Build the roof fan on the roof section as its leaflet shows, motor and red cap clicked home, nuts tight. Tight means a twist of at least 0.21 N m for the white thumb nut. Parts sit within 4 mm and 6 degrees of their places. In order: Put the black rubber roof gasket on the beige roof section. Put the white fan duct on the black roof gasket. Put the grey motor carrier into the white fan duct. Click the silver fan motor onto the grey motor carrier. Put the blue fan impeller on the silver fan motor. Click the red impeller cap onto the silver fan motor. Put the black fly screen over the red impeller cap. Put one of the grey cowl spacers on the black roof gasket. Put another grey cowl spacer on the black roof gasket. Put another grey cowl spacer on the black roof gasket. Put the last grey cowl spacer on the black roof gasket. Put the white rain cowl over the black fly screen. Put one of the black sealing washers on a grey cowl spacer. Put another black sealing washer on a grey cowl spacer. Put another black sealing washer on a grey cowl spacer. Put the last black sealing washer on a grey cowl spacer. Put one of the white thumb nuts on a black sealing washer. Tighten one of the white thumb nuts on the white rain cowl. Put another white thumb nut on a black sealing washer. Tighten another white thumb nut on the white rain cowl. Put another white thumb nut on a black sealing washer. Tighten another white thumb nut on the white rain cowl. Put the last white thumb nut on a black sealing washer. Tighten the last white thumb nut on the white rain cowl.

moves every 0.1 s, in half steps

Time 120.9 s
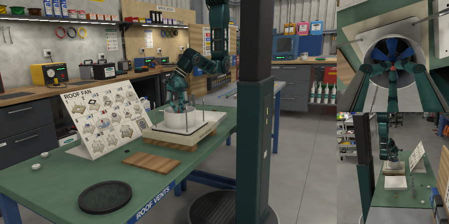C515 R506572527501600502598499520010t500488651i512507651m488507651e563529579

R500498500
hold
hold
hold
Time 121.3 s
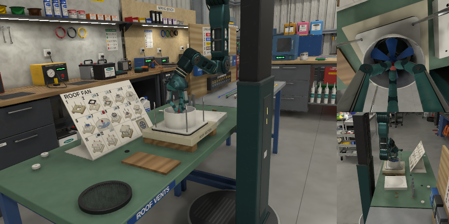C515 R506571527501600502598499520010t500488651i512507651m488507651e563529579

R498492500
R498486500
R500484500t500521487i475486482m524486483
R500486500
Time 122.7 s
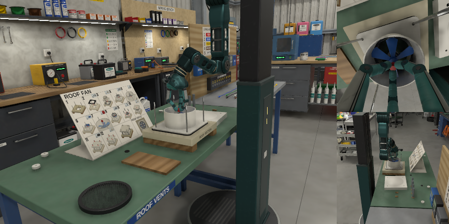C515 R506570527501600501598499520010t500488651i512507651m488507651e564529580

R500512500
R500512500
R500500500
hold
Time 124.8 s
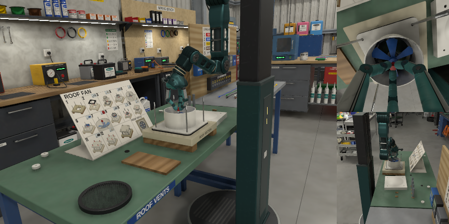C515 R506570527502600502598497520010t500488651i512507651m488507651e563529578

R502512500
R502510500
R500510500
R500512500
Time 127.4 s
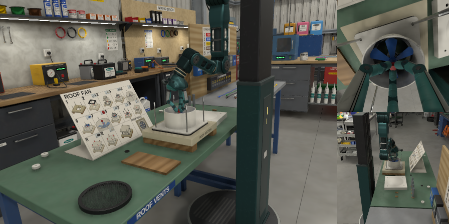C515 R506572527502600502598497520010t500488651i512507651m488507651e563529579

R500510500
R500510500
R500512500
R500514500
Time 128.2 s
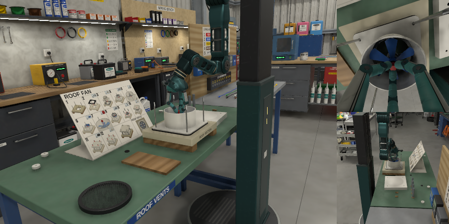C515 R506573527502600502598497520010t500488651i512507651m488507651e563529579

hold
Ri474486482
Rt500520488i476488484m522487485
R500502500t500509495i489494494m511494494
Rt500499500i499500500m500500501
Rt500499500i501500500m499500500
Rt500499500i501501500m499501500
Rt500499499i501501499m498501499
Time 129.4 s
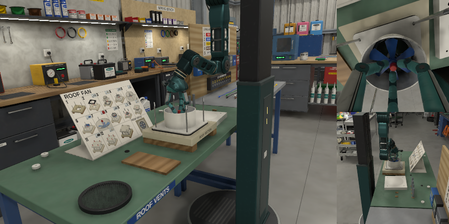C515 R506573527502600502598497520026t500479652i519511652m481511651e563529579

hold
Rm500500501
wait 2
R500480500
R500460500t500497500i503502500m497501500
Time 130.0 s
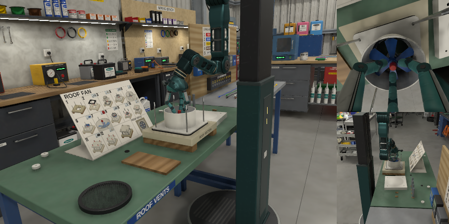C515 R506571527502600502598498520030t500477652i520512652m480512652e563529579

R497446504t500491500i508504500m493504500
R492438509500504500500t500486500i512507500m488507500
R479440527500514500500t500483500i515509500m485509500
R467448545500522498500t500482500i516509500m484509500
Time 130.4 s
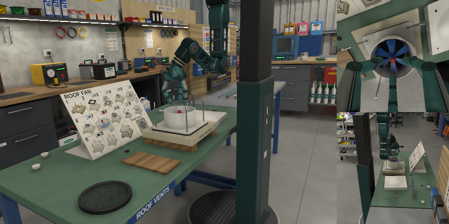C515 R504559530502600501599498515055t500463652i531518653m469518653e561529576

R464456550502524498500t500482500i517510500m483510500
R467464547502522500500t500482500i517510500m483510500
R472476542502518500500t500482500i517510500m483510500
R476486540500518500500t500482500i516509500m484509500
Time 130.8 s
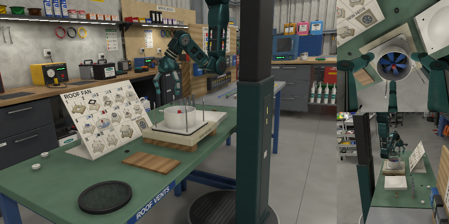C515 R497551540503600501600497499101t500441653i551529653m449529653e557529573

R471494550500524500500t500482500i516509500m484509500
R464496561502528500500t500482500i516509500m484509500
R463496566502528500500t500485499i516509497m484509497
R468498565502526500500t500486496i513508495m487508495
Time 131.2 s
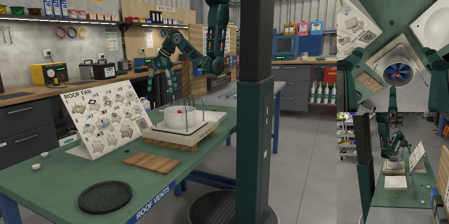C515 R491550551503600501598497482142t500420653i569540653m432539653e554528573

R470498564502526500500t500489496
R472496562502526500500
R475496560502524500500t500497499
R476498563502524500500t500501500
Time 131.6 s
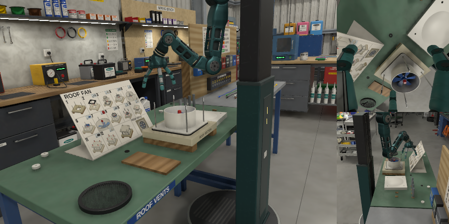C515 R484549567503600500592497461148t500407649i579545648m421545648e550528574

R474498575500526500500
R472496586500530502500
R473496593502532502500
R476496595502532500500
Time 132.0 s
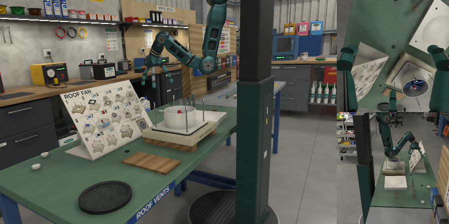C515 R478548585503600499581497442148t500409649i579546648m421546648e545527576

R481496590502530500500
R485496581502524500500
R491496561502518500500
R495498540502512500500
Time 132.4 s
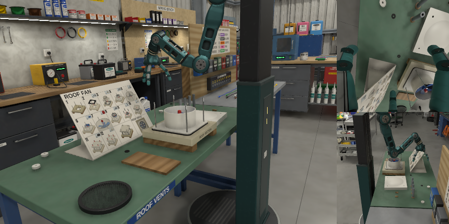C515 R474548603503600498569497427148t500409649i579546648m421546648e539526581

R498500520502506500500
hold
hold
hold
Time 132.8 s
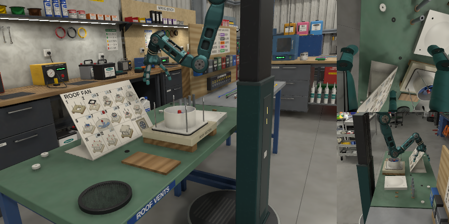C515 R474548605503600499567497426148t500409649i579546648m421546648e538526581

B499500502
B496500507
B491500516
B487500525
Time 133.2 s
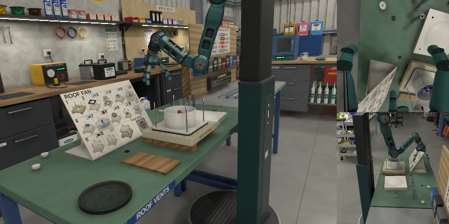C515 R474548602503600499568497427148t500409649i579546648m421546648e540526579

R503498494 B482499533
B478499540
B474499545
B470499552
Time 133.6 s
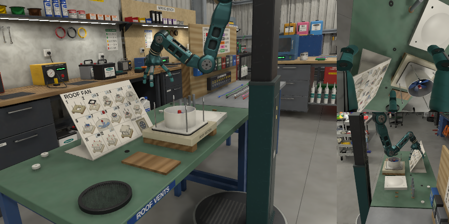C515 R479548584503600500576497436148t500409649i579546648m421546648e546526570

R500498500 B467498559
B464498566
B462497569
R502500498 B459497573
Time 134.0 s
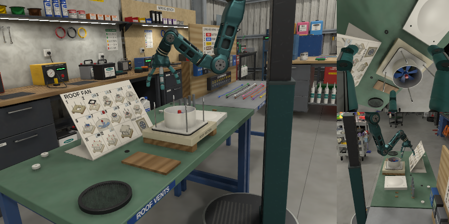C515 R488548560503600500586497449148t500409649i579546648m421546648e559526555

B457497576
B456497578
B455496580
B455496581
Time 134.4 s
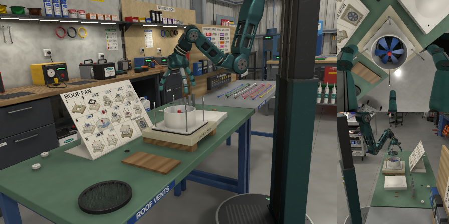C515 R509548529503600501596498471148t500409649i579546648m421546648e579526542

B455496579
B455496579
B456497577
B458497574
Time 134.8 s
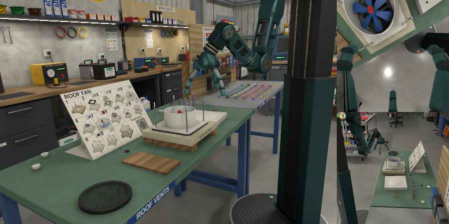C515 R541548501502600502600498499148t500409649i579546648m421546648e602526533

B460497572
B462497568
B465497562
B468498556
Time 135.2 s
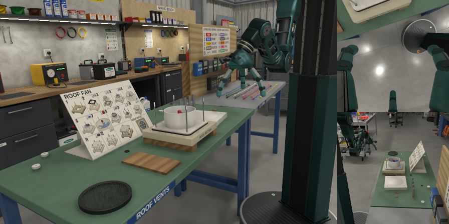C515 R570547487502600502598498520148t500409649i579546648m421546648e623526530

R498500502 B472498550
B476498544
B479498537
B483499528
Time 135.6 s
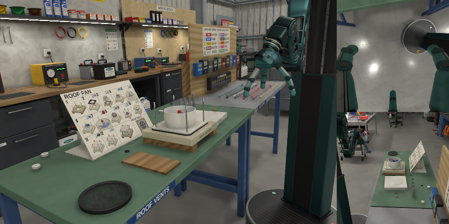C515 R591547481502600502594498534148t500409649i579546648m421546648e637526531

B488499521
B493499514
R496502501 B497499508
B503499503
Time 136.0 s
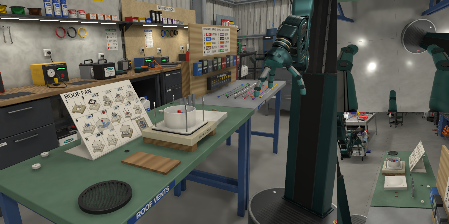C515 R597547480501600502593498538148t500409649i579546648m421546648e641526532

R496500499 B511499503
B520499504
B527499507
B535500509
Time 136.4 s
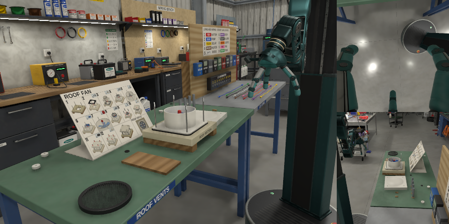C515 R591547478501600502593498537148t500409649i579546648m421546648e634526528

B542500509
B549500507
B554500507
B559501508
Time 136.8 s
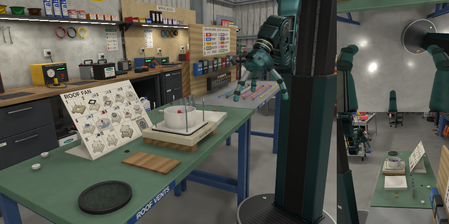C515 R575547466501600502593498537148t500409649i579546648m421546648e617526516

B563501507
B566501505
B569501505
B570501505
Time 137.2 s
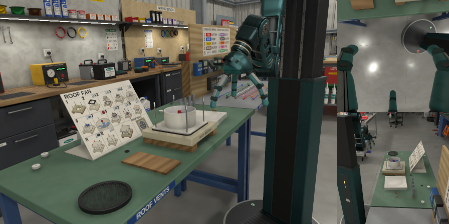C515 R553547450502600502592498538148t500409649i579546648m421546648e593526500

B570502504
B569502503
B567501500
B564501499
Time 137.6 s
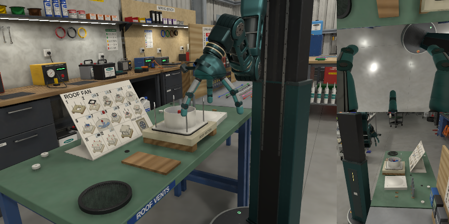C515 R525548429502600503592497539148t500409649i579546648m421546648e568526482

B561501500
B556501500
B550501499
B545501499
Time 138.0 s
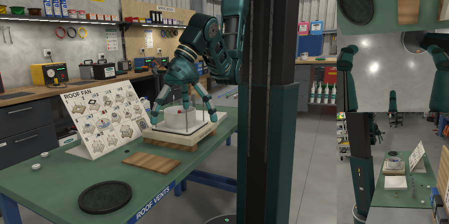C515 R507548416502600503592497539148t500409649i579546648m421546648e548526468

B538501499
B530501499
B522501498
B514501498
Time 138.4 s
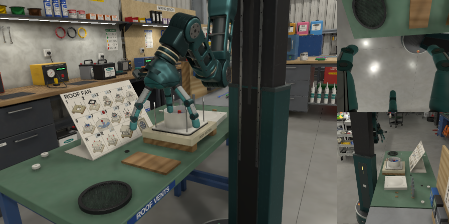C515 R493548406502600503592497540148t500409649i579546648m421546648e537526460

hold
hold
hold
hold
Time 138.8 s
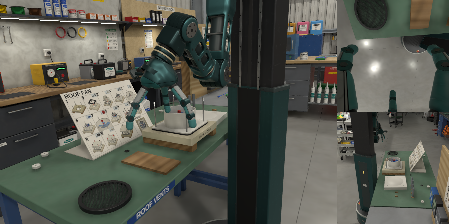C515 R492547406502600502592498539148t500409649i579546648m421546648e535526459

hold
hold
hold
hold
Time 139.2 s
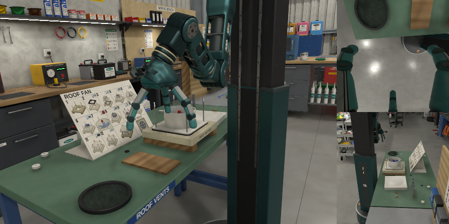C515 R492548406502600502592497539148t500409649i579546648m421546648e536526459

hold
R502502500 B500500500
R500514500e500514500
R498526500e500526500
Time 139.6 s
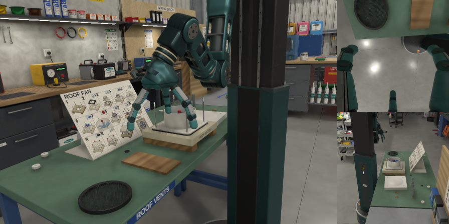C515 R493549406502600502592498539148t500409649i579546648m421546648e536527459

R498526500e498528498
R500514500e498516498
hold
hold
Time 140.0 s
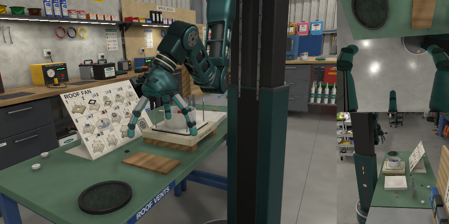C515 R492552406502600502592497539148t500409649i579546648m421546648e536531459

R500500500
hold
hold
R489510502500502500500
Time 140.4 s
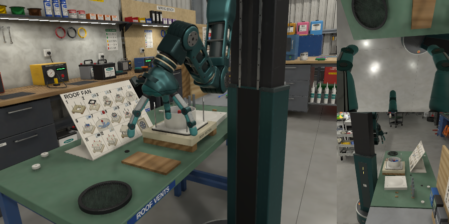C515 R492553406502600502592498539148t500409649i579546648m421546648e536531459

R475522504500506500500
R457536504500510500500
R440548505498514502500
R428558507498516502500
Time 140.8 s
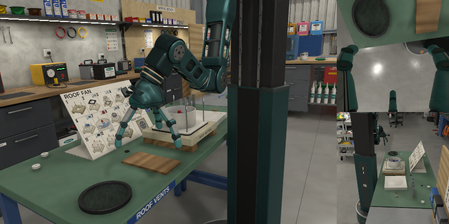C515 R484560407502600502595498533148t500409649i579546648m421546648e534530460

R423564508498514502500
R423566508500514502500
R423564508500514502500
R421564508497514504500
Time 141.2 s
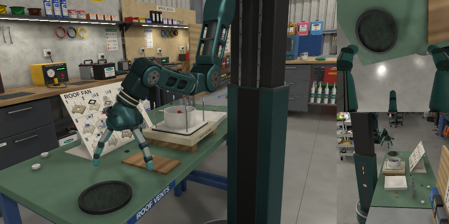C515 R467574409502600502598497522148t500409649i579546648m421546648e527529458

R421564508497512504500
R425562509499510504500
R433556508499510504500
R446544506497508504500
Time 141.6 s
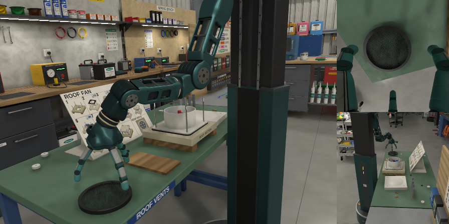C515 R449589411501600501599499513148t500409649i579546648m421546648e518525455

R463530503
R479518502500502502500
hold
hold
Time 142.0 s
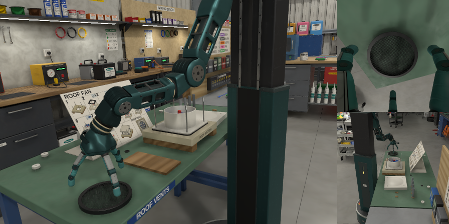C515 R445592411501600500599499511148t500409649i579546648m421546648e514522453

hold
R498516500
R498534500
R498540500
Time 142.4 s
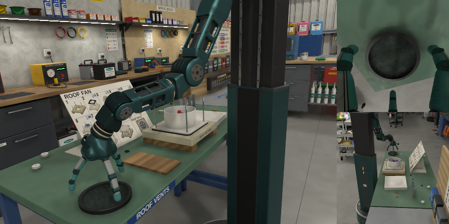C515 R445597411500600500599500512148t500409649i579546648m421546648e513522452

R498540500
R500538500
R500530500
R500516500
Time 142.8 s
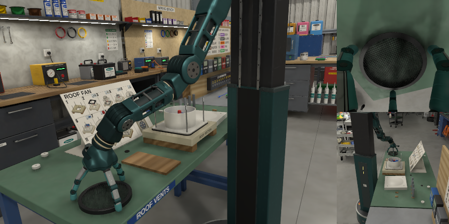C515 R445604411500600500599500512148t500409649i579546648m421546648e510519450

hold
hold
Rt500504502i499499501m501499501
Rt500509504i494496504m506497504
Rt500510503i491495504m509495504
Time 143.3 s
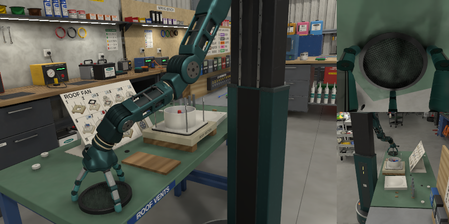C515 R445604411500600500599500512148t500414651i576544650m424544650e509519450

Rt500503501i492495503
Rt500495498i501501500m499500500
Rt500510503i483490506m518490506
Rt500528505i461477506m539477506
Rt500541505i444468502m556468502
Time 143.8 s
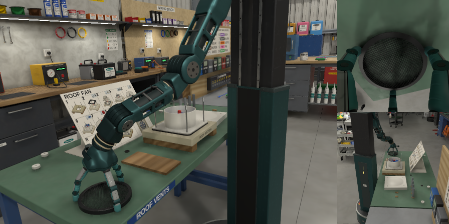C515 R445604411500600500599500512148t500416652i573542652m427542652e510519450

Rt500535505i450471503m549472503
Rt500528505i458476505m541476505
Rt500524504i464480505m535480505
Rt500520504i470483506m530483506
Rt500517504i474485506m526485506
R500498500t500513504i478488506m522488506
R500480502t500512503i480489505m520489505
R501460508500502500500t500511503i481489505m519489505
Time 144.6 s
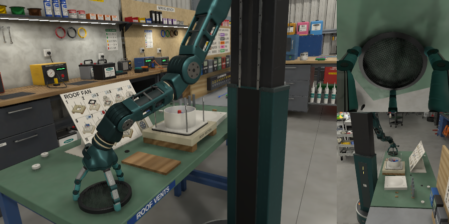C515 R445603411500600500599500511148t500416652i573542652m427542652e511520450

R504450535500508500500t500513503i480488505m520489505
R507446562500514500500i479488506m521488506
R509450583500520500500
R511454594500522500500
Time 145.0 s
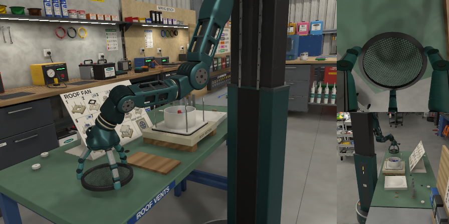C515 R445593420499600500600501504148t500416652i573542652m427542652e518526460

R515458596500522500500
R519458595500524498500t500514504i477487506m522487506
R523458594502526498500m523487506
R526456592502526498500
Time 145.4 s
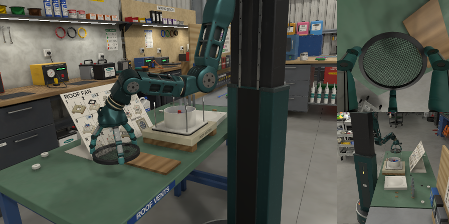C515 R450582444499600499599501484148t500416652i573542652m427542652e527531469

R530456593502526498500
R532456591502526500500t500515504
R534456590502528500500
R537456588500530498500
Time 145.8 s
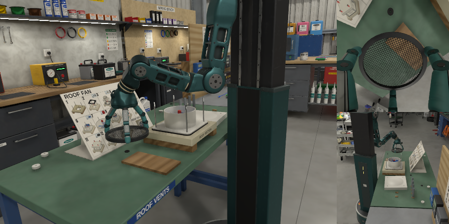C515 R457572463499600499593501464148t500416652i573542652m427542652e535533475

R541456587500530498500
R543456587502530498500
R546456584502532498500
R548456580502534498500
